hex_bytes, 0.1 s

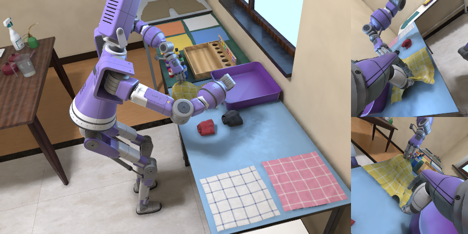R 72 1030 1292, -5 99 13, -39 -14 91, 52, tips 15 13 124, 21 80 125, 4 80 125, -13 81 122. L -113 1032 1492, 14 99 -5, -40 10 91, 0, tips 15 -40 124, 21 -54 125, 5 -50 125, -13 -47 121. Base. Camera 1876, -9 66 75, 99 13 0

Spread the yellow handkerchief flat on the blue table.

8008008008008008007458008008008008008008008008008008008007FA8387FC7FC81F7FDFFF800800800800800800800800800800800800800800800
